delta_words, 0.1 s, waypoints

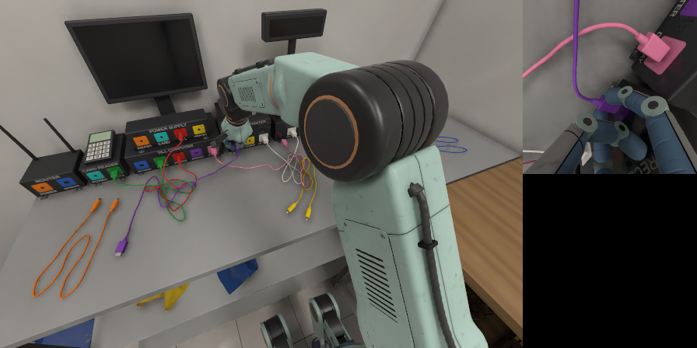R -86 448 557, -12 93 35, -34 -37 87, 23, tips 0 28 101, 14 -6 144, -13 -6 143. Base. Head -21 47. Camera 491, 0 73 68, 100 0 0

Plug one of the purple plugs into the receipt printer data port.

R down 2 near 2 tipnear 5 tipright 2 close 15t500501503i475504489m523505490 B500499500 E503500
